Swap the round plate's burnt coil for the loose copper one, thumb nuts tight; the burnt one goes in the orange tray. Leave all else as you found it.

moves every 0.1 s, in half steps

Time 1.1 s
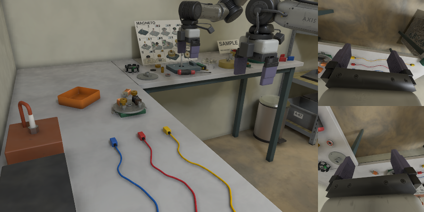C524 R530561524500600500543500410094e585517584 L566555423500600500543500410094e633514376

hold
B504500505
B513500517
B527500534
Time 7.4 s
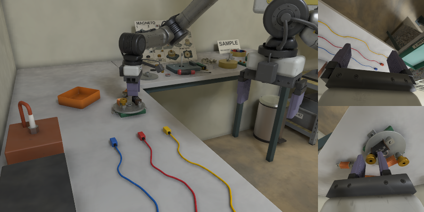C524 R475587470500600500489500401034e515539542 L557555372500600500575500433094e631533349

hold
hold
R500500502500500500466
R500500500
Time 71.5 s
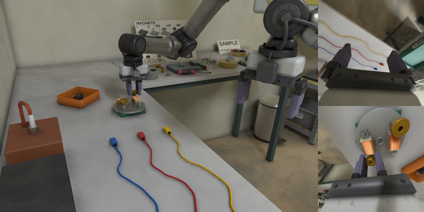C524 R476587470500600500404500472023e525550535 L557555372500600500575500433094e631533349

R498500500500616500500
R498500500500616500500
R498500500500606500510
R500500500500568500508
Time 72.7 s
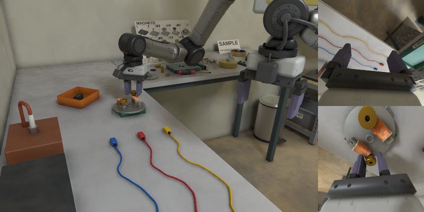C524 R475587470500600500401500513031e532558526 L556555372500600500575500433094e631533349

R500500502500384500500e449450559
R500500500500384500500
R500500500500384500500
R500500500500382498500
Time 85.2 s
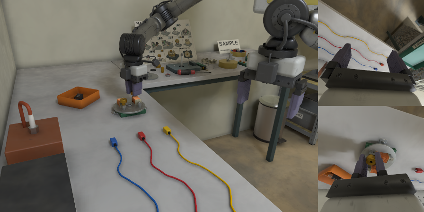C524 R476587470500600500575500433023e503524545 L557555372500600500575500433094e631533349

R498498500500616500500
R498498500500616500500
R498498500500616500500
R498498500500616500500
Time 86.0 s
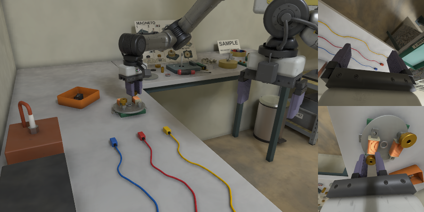C524 R476587470500600500420500440023e519545539 L557555372500600500575500433094e631533349

R498498500500616500500
R498498500500616500500
R498498500500616500500
R498498500500608500510e543540449
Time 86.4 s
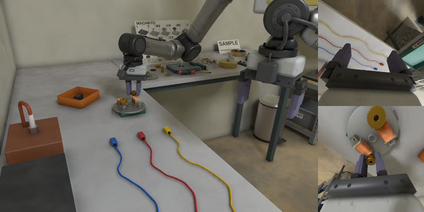C524 R476587470500600500402500519023e530555529 L557555372500600500575500433094e631533349

R500498500500570500507
hold
hold
hold
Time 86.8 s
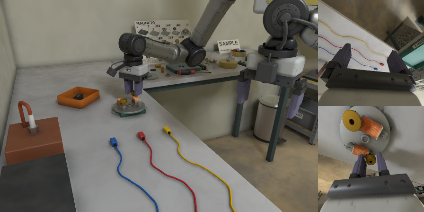C524 R475587470500600500412500548030e534558525 L556555372500600500575500433094e631533349

hold
R500502500500492500500
R500500500500454500500
R500500500500412500500
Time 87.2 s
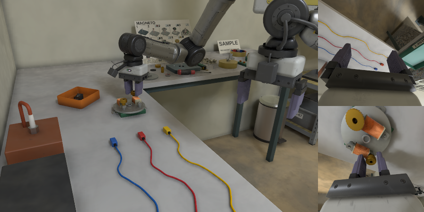C524 R476587470500600500407500537030e532557527 L557555372500600500575500433094e631533349

R498498502500390500500e449452555
R498500502500386500500
R500500500500386500500
R502500498500384500500
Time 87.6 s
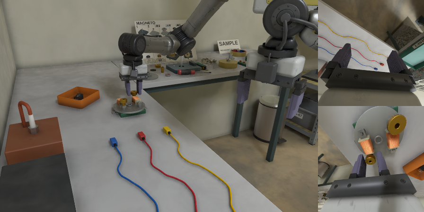C524 R475587470500600500409500459030e522547537 L556555372500600500575500433094e631533349

R500500500500386500500
R498500502500386500500
R500500500500386498500
R500498500500384498500
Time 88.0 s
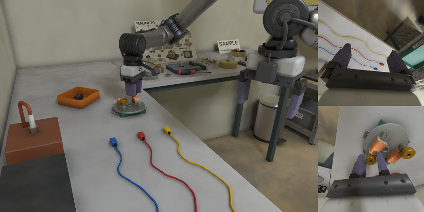C524 R476587470500600501469500405030e513537543 L556555372500600500575500433094e631533349

R500498500500386500500
R500498500500386500500
R500500500500386498500
R500500498500386498500
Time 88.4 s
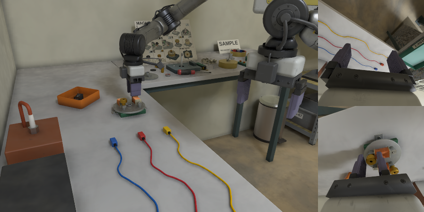C524 R476587470500600501539501408030e505527545 L556555372500600500575500433094e631533349

R500500500500386500500
R500500500498384500500
R500500500500384500500
R500500500500386500500
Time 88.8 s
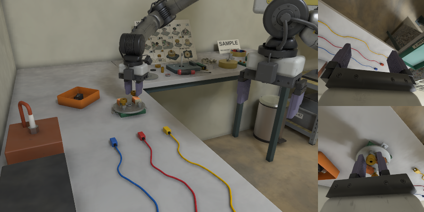C524 R476587470500600500597500476030e500520545 L556555372500600500575500433094e631533349

R500500500500386500500
R500500500500384500500
R500498500500384500500
R500498500500386500500
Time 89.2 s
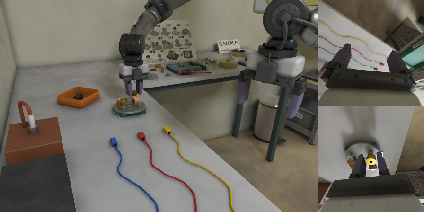C524 R476587470500600500583500555030e497515545 L556555372500600500575500433094e631533349

R500500500500386500500
R500500500500384500500
R500500500500384500500
R500500500500384500500
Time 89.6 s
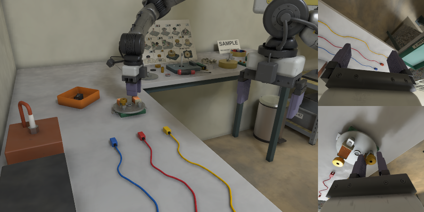C524 R476587470500600500516500599030e495511544 L556555372500600500575500433094e631533349

R498500500500384500500
R500500500500392500500
R500500500500432500500
R500500500500472500500
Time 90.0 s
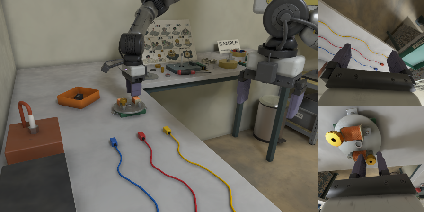C524 R476587470500600500449500586030e493509544 L556555372500600500575500433094e631533349

hold
R500500500500500500470
hold
hold
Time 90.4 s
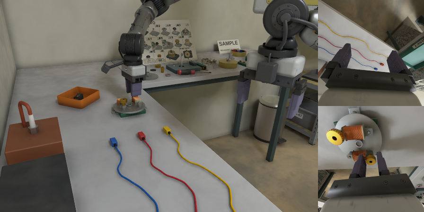C524 R475587470500600500447500585026e493509544 L556555372500600500575500433094e631533349

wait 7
R500500502
hold
hold
R500500502500544500500
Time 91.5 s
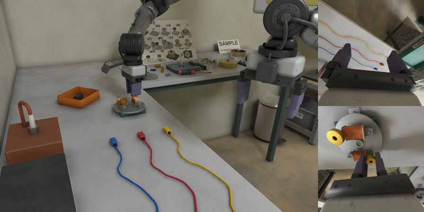C524 R475587470500600500449500586023e493509544 L556555372500600500575500433094e631533349

R500500502500588500500
R500500502500608500500
R500500502500608500500
R500500502500608500500
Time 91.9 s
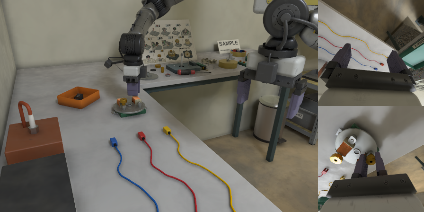C524 R475587470500600500522500598023e494511544 L556555372500600500575500433094e631533349

R500500502500608500500
R500500500500610500500e514520504
R500500500500610500500
R500500500500610500500
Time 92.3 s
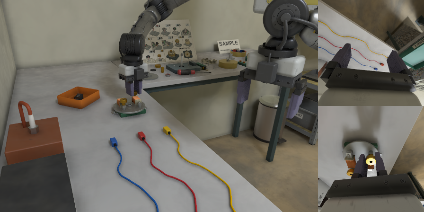C524 R476587470500600500584500555023e497514545 L556555372500600500575500433094e631533349

R500500500500610500500
R500500500500612500500
R500500500500612500500
R500500500500614500500
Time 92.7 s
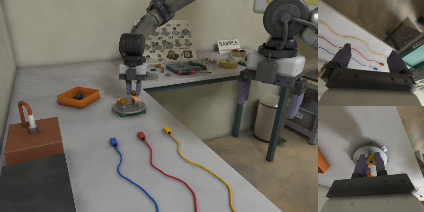C524 R476587470500600500598500482023e499518545 L557555372500600500575500433094e631533349

R500500500498614500500
R500500500500614500500
R498500500500614500500
R498500500500614500500
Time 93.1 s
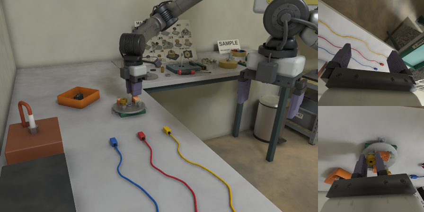C524 R476587470500600500556500417024e503524545 L557555372500600500575500433094e631533349

R498500500500614500500e530542496
R500500502500612500500
R500500500500614500500
R500500500500614500500
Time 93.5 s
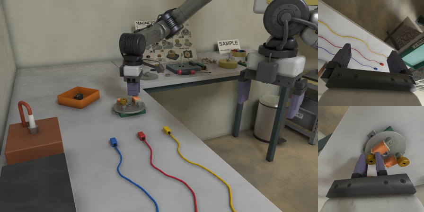C524 R476587470500600500482500402023e509532544 L557555372500600500575500433094e631533349

R498500502500612500500
R498500502500616500500
R500500500500614500500
R500500500500612500500
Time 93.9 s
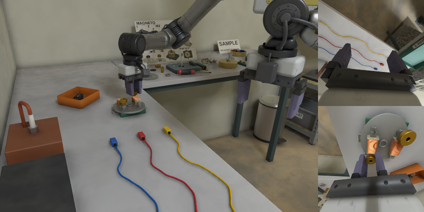C524 R475586470500600500418500443024e517542540 L556555372500600500575500433094e631533349

R500500500500606500500
R500502500500568500500
R500502500500532500500
hold
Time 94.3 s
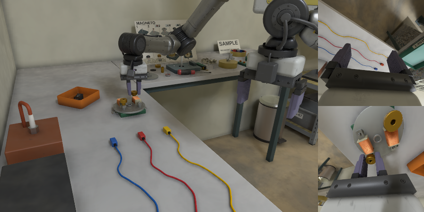C524 R476586470500600500402500479023e524549536 L556555372500600500575500433094e631533349

hold
R500502500500502500513
hold
hold
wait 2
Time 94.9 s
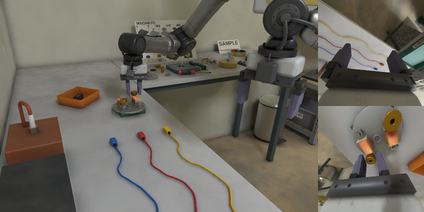C524 R475587471500600500402500480034e524549536 L556555372500600500575500433094e631533349

hold
R500498498
R500490498
R502478500500498500540
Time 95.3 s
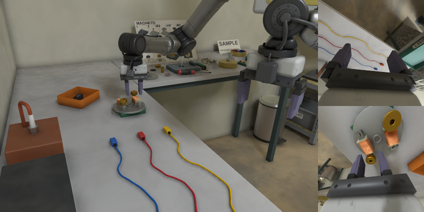C524 R476586470500600500402500480036e524549536 L556555372500600500575500433094e631533349

R504458502500494500540
R510442506500486502540e474468526
R528440514500482502540e465444551
R546448525502480500540e471432568
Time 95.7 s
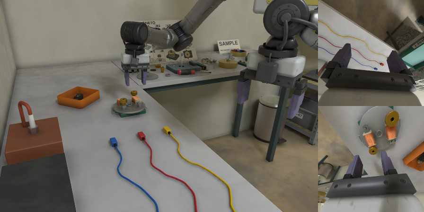C524 R478576471499600500404499472054e519543542 L556555372500600500575500433094e631533349

R560462529500478498540e491446562
R562476527500476498500
R550486521500478498500
R530492514500480500500
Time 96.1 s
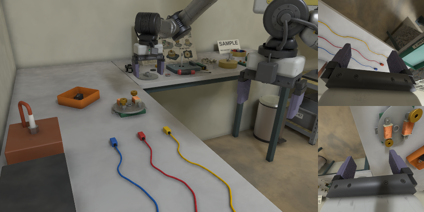C524 R490570477500600500410500457090e519534552 L557555372500600500575500433094e631533349

R512496506500486500500
hold
hold
hold
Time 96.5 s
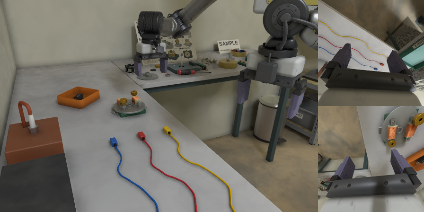C524 R491569478500600500412500452094e520533554 L556555372500600500575500433094e631533349

hold
hold
hold
hold
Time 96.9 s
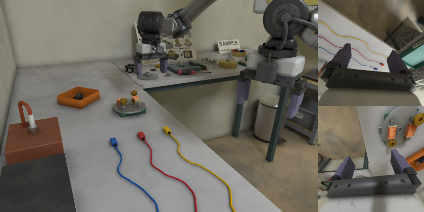C524 R491569478500600500412500452094e520533554 L556555372500600500575500433094e631533349

hold
hold
hold
hold
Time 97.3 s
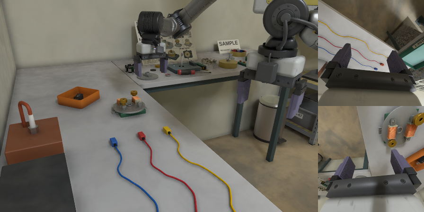C524 R491569478500600500412500452094e520533554 L556555372500600500575500433094e631533349

done
